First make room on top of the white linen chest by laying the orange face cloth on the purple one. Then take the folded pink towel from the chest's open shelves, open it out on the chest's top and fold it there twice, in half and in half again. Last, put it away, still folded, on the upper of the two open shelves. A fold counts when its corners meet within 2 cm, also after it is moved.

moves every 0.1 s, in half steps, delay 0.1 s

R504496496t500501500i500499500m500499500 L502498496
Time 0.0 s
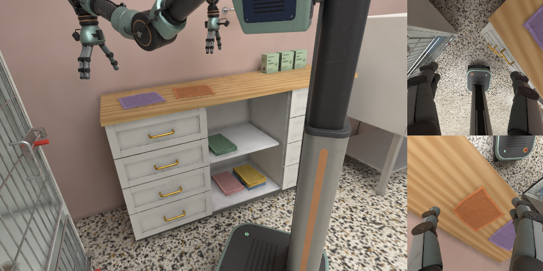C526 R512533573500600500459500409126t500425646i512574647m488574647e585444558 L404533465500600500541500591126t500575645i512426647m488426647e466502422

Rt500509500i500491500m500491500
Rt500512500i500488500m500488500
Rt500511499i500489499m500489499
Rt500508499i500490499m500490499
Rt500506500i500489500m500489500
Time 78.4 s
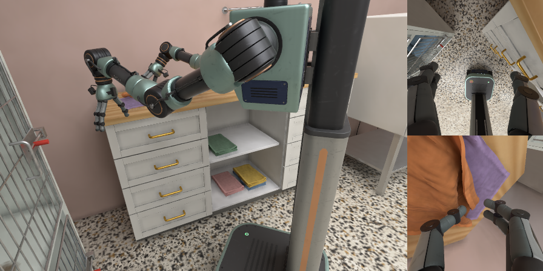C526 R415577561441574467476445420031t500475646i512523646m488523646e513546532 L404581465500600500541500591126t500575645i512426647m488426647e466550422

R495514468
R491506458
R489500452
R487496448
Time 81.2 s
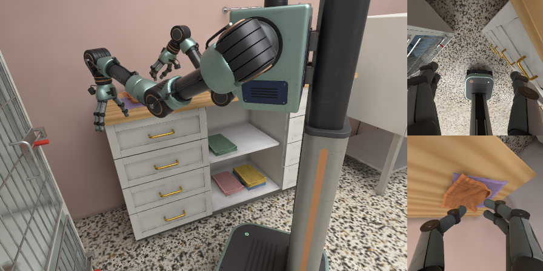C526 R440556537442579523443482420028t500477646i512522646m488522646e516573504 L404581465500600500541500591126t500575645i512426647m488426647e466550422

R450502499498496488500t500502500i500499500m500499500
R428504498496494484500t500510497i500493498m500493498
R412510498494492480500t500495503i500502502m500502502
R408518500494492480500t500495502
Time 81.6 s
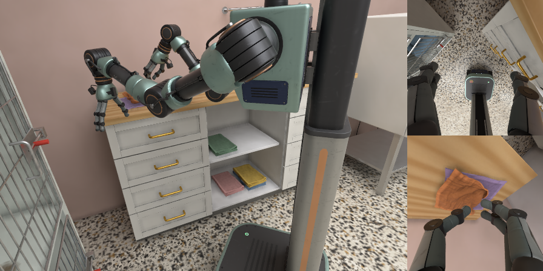C526 R427557537450585519444485418013t500486643i512516645m488516645e506562504 L404581465500600500541500591126t500575645i512426647m488426647e466550422

R418526498496492482500t500494502
R430532498496492486500
R436540499496494488500
R442554499496496490500
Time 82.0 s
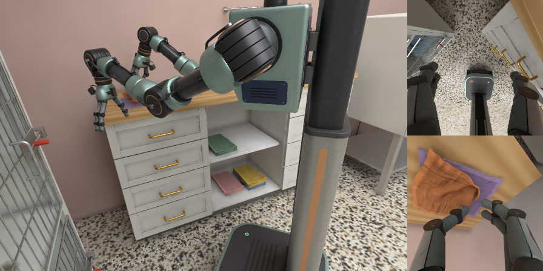C526 R410564537461591513447490416022t500480645i512519647m488519647e497547505 L404581465500600500541500591126t500575645i512426647m488426647e466550422

R458560499496496492500
R478554500
R496542500
R502534500
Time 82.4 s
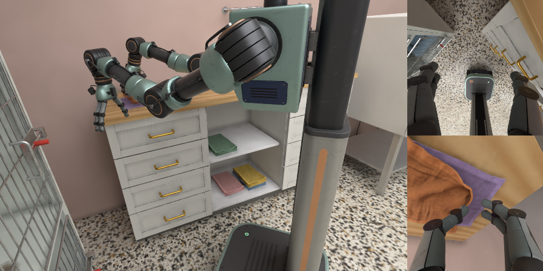C526 R402576537466594510449491415022t500480645i512519647m488519647e495541505 L404582465500600500541500591126t500575645i512426647m488426647e466550422

R504530498
R504526498500500500500
R502518498
R502508498
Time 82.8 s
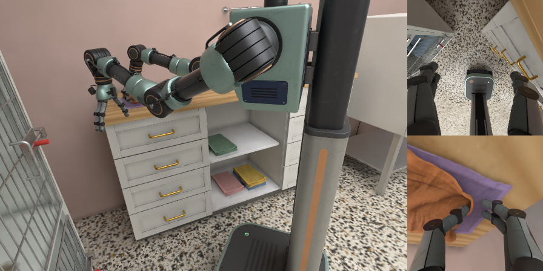C526 R402583537466594510449491415022t500480645i512519647m488519647e496543505 L404581465500600500541500591126t500575645i512426647m488426647e466550422

R504500498
hold
hold
Rt500505500i500495500m500495500
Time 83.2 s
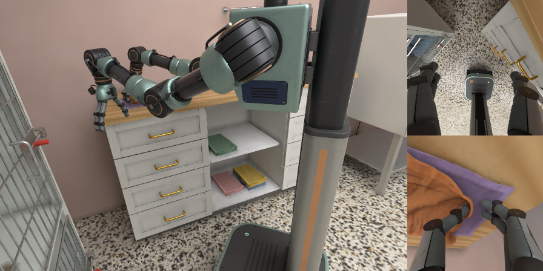C526 R402583537466593510449491415022t500480645i512519647m488519647e496544505 L404581465500600500541500591126t500575645i512426647m488426647e466550422

hold
Rt500505500i500494500m500494500
Rt500505500i500494500m500494500
Rt500505500i500494500m500494500
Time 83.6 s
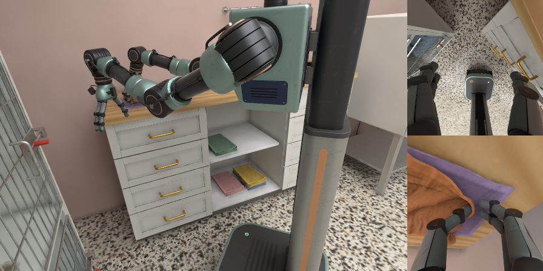C526 R402583537466594510449491415008t500487645i512512647m488512647e496544505 L404581465500600500541500591126t500575645i512426647m488426647e466550422

Rt500505500i500494500m500494500
Rt500505500i500494500m500494500
Rt500505500i500494500m500494500
Rt500505500i500493500m500494500
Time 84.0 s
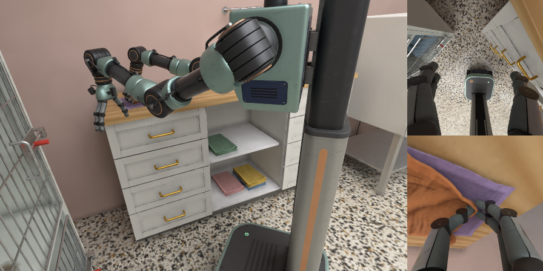C526 R402583537466594510449491415000t500490646i512507648m488507648e496544505 L404581465500600500541500591126t500575645i512426647m488426647e466550422

Rt500507499i500493499m500493499
Rt500512494i500490495m500490495
Rt500524487i500480490m500480490
Rt500533478i500473484m500473484
